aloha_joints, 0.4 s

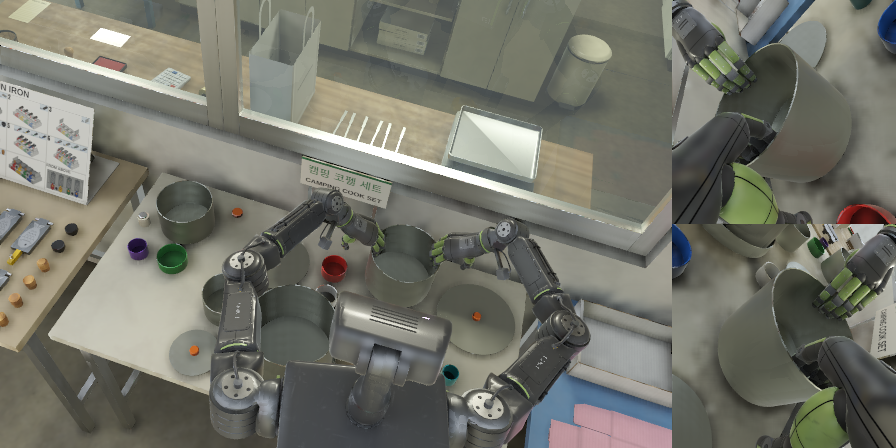R joints 75 47 -77 64 115 -68 -84, 580 -271 140, 19 0 -98, 1 100 0, 61, tips 15 9 124, 21 86 126, 4 85 126, -13 86 121, -27 89 109. L joints 78 9 -78 49 105 -64 -72, 602 -22 141, 18 -3 -98, 15 99 0, 61, tips 15 -9 125, 21 -85 126, 5 -85 125, -12 -86 122, -27 -89 108. Torso joints 455. Base. Camera -341 120 1441, 62 -4 -78, 5 -99 9
[1.354, 0.164, -1.367, 0.847, 1.829, -1.113, -1.255, 0.63, 0.015, -0.009, 0.125, 0.021, -0.085, 0.126, 0.005, -0.085, 0.125, -0.012, -0.086, 0.122, -0.027, -0.089, 0.108, 1.307, 0.816, -1.347, 1.117, 2.002, -1.195, -1.475, 0.64, 0.015, 0.009, 0.124, 0.021, 0.086, 0.126, 0.004, 0.085, 0.126, -0.013, 0.086, 0.121, -0.027, 0.089, 0.109, 0.455, 0.000, 0.000, 0.000]

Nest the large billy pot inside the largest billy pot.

[1.458, 0.323, -1.349, 1.098, 1.844, -1.182, -1.083, 0.60, 0.015, -0.009, 0.125, 0.021, -0.081, 0.125, 0.005, -0.082, 0.125, -0.012, -0.081, 0.122, -0.028, -0.080, 0.111, 1.431, 0.890, -1.335, 1.317, 1.983, -1.249, -1.261, 0.59, 0.015, 0.009, 0.124, 0.021, 0.081, 0.126, 0.004, 0.081, 0.125, -0.013, 0.082, 0.121, -0.028, 0.080, 0.110, 0.455, 0.000, 0.000, 0.000]
